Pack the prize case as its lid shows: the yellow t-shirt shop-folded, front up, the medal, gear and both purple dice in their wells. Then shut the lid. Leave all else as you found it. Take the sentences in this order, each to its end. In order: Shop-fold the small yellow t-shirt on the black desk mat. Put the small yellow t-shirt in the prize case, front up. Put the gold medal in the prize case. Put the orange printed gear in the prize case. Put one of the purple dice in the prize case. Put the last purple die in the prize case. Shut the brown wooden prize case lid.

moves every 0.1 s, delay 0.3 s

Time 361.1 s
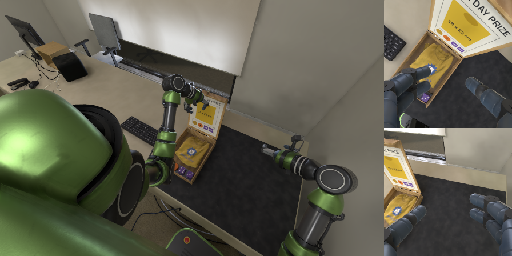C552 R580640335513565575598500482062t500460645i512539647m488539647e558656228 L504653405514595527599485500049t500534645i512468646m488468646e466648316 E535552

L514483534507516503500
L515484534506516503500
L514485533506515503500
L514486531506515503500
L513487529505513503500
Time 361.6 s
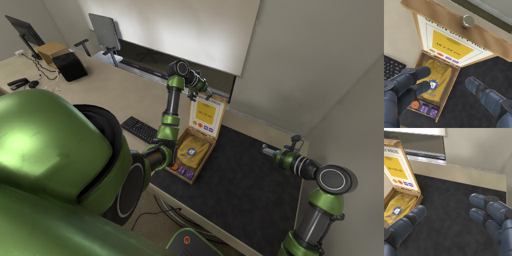C552 R580640335513565575598500482062t500460645i512539647m488539647e558656228 L509646419517593531597490478049t500534645i512468646m488468646e469639329 E535552

L512488526505512502500
L511490523504511502500
L509491520504510502500
L508493518504508502500
L507494515503507501500
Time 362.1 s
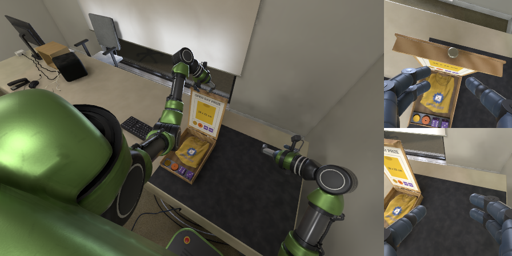C552 R580640334513565575598500482062t500460645i512539647m488539647e558656228 L515641432520592534591496459049t500534645i512468646m488468646e472627342 E535552

L507495512503506501500
L506495509
L504497505
L502497502501501500500
hold
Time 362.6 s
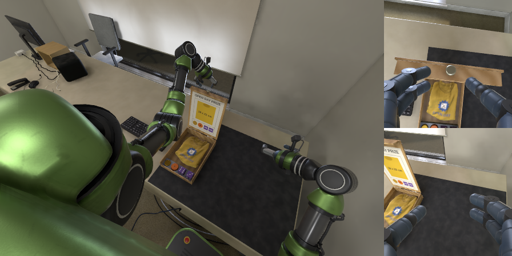C552 R580640334513565575598500482062t500460645i512539647m488539647e558656228 L518639438522591536587499450049t500534645i512468646m488468646e474620347 E535552

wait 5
L500499497
hold
hold
hold
hold
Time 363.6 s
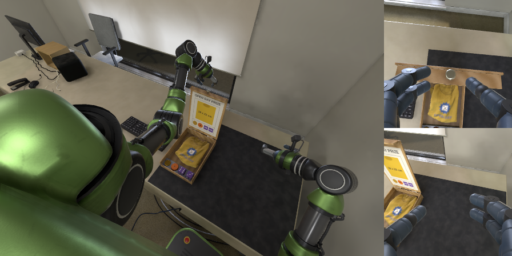C552 R580640334513565575598500482062t500460645i512539647m488539647e558656228 L518639439522591536586500449049t500534645i512468646m488468646e474619348 E535552

L501500498t500498500i500501500m500501500
L502501498t500494499i500504500m500504500
L502504498t500498500i500501500m500501500
L503506498t500494499i500505499m500505499
L503508498t500502501i500499501m500499501
L503508498500501500500
L503508498i500498501m500498501
